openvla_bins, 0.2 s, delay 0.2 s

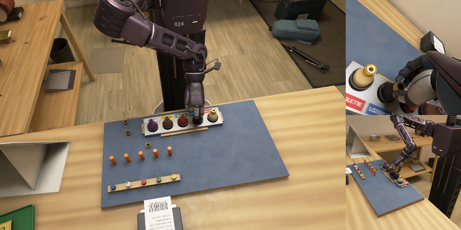R 89 -11 776, 6 60 80, -2 80 -60, 11, tips 12 27 104, 20 51 105, 5 52 105, -9 36 47, -18 35 42. Base. Camera 719, -6 -59 -81

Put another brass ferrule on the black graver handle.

126 124 123 128 128 128 53 128 128 128 128 128 128 128 128 128 128 128 128 128 128 128 128 128 128
